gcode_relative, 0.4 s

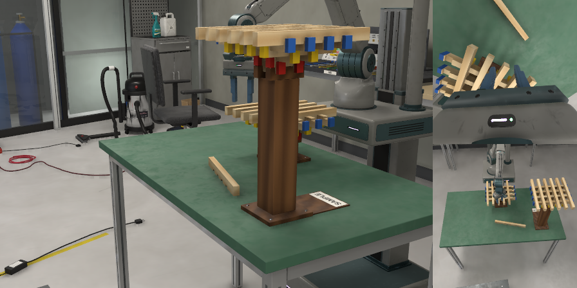R 554 48 999, 0 0 -100, 61 -79 0, 40. Base. Camera 1369 1476 1293, -44 -86 -26, -89 45 -1

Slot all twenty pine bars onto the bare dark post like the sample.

G91 G1 X55.4 Y43.2 Z-45.8 A0.2 B-0.2 C16.4 S40.3
